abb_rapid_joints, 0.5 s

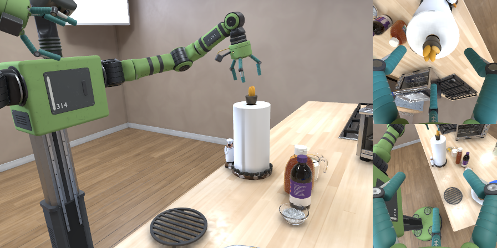R joints 75 42 -7 127 -65 89 -9, 323 -92 593, 21 88 -42, 93 -4 37, 102. L joints 96 66 -64 66 -108 111 -110, 491 544 405, 15 12 -98, -96 26 -12, 102. Torso joints 925. Camera 960 -456 545, -60 75 -28, 79 60 -7
T_ROB_R: MoveAbsJ [74.6,41.7,-7.0,126.9,-64.8,88.8,-9.0], vmax, fine, tool0;
T_ROB_R: g_MoveTo 101.9;
T_ROB_L: MoveAbsJ [96.3,66.1,-64.3,66.1,-108.1,110.5,-110.1], vmax, fine, tool0;
T_ROB_L: g_MoveTo 102.0;
Set_torso [924.9];

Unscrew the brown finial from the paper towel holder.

T_ROB_R: MoveAbsJ [74.5,41.7,-7.2,126.7,-64.9,88.8,-9.2], vmax, fine, tool0;
T_ROB_R: g_MoveTo 102.0;
T_ROB_L: MoveAbsJ [95.4,58.8,-66.4,49.5,-108.7,109.8,-117.5], vmax, fine, tool0;
